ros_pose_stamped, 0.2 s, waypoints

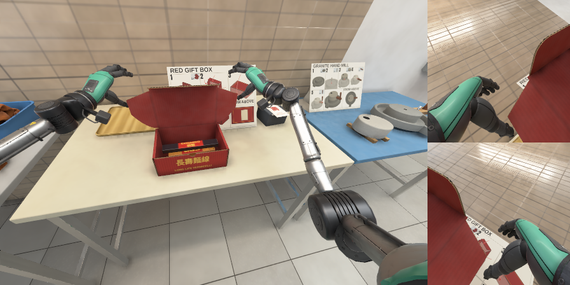R 743 -240 240, 74 40 -54, 47 25 84, 89, tips 15 -5 125, 21 99 125, 4 99 125, -12 100 122, -27 98 106. L 738 162 242, 76 -38 -53, -47 25 -85, 89, tips 15 5 125, 21 -99 125, 4 -99 125, -13 -99 121, -28 -99 105. Base. Head -12 32. Camera 160 -19 469, 73 -18 -66, -21 -98 3
right_pose: {position: {x: 0.7430, y: -0.2398, z: 0.2404}, orientation: {x: 0.451, y: 0.752, z: 0.413, w: 0.247}}
right_gripper: {position: 0.0887}
right_thumb: {thumb_x: 0.0150, thumb_y: -0.0049, thumb_z: 0.1248}
right_index: {index_x: 0.0211, index_y: 0.0985, index_z: 0.1254}
right_middle: {middle_x: 0.0040, middle_y: 0.0992, middle_z: 0.1253}
right_ring: {ring_x: -0.0124, ring_y: 0.0997, ring_z: 0.1216}
right_little: {little_x: -0.0272, little_y: 0.0979, little_z: 0.1057}
left_pose: {position: {x: 0.7379, y: 0.1622, z: 0.2420}, orientation: {x: -0.455, y: 0.746, z: -0.412, w: 0.258}}
left_gripper: {position: 0.0889}
left_thumb: {thumb_x: 0.0151, thumb_y: 0.0053, thumb_z: 0.1247}
left_index: {index_x: 0.0212, index_y: -0.0985, index_z: 0.1254}
left_middle: {middle_x: 0.0039, middle_y: -0.0986, middle_z: 0.1253}
left_ring: {ring_x: -0.0130, ring_y: -0.0990, ring_z: 0.1214}
left_little: {little_x: -0.0277, little_y: -0.0991, little_z: 0.1051}
base: {forward: 0.0000, left: 0.0000, turn_left: 0.000}
head: {pan: -0.210, tilt: 0.557}

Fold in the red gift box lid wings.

right_pose: {position: {x: 0.7383, y: -0.2296, z: 0.2403}, orientation: {x: 0.451, y: 0.751, z: 0.413, w: 0.248}}
right_gripper: {position: 0.0883}
right_thumb: {thumb_x: 0.0150, thumb_y: -0.0048, thumb_z: 0.1249}
right_index: {index_x: 0.0210, index_y: 0.0984, index_z: 0.1255}
right_middle: {middle_x: 0.0041, middle_y: 0.0994, middle_z: 0.1253}
right_ring: {ring_x: -0.0124, ring_y: 0.0999, ring_z: 0.1216}
right_little: {little_x: -0.0274, little_y: 0.0996, little_z: 0.1053}
left_pose: {position: {x: 0.7326, y: 0.1528, z: 0.2426}, orientation: {x: -0.455, y: 0.746, z: -0.412, w: 0.257}}
left_gripper: {position: 0.0888}
left_thumb: {thumb_x: 0.0152, thumb_y: 0.0046, thumb_z: 0.1247}
left_index: {index_x: 0.0212, index_y: -0.0981, index_z: 0.1254}
left_middle: {middle_x: 0.0040, middle_y: -0.0985, middle_z: 0.1252}
left_ring: {ring_x: -0.0129, ring_y: -0.0987, ring_z: 0.1213}
left_little: {little_x: -0.0277, little_y: -0.0993, little_z: 0.1052}
base: {forward: 0.0003, left: 0.0000, turn_left: 0.000}
